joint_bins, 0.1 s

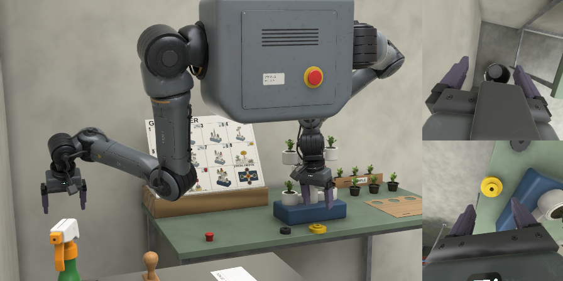R joints 84 51 -129 113 -56 -30 -151, 357 -331 96, 10 -18 -98, 87 50 0, 72. L joints 15 -10 38 104 57 -88 -96, 448 460 151, 43 0 -90, 0 -100 0, 94. Torso joints 558. Base. Camera -1157 541 624, 93 -31 -18, -32 -95 -2

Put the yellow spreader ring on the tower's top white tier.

124 126 128 124 132 127 126 196 128 128 128 128 128 128 128 255 128 128 128 128
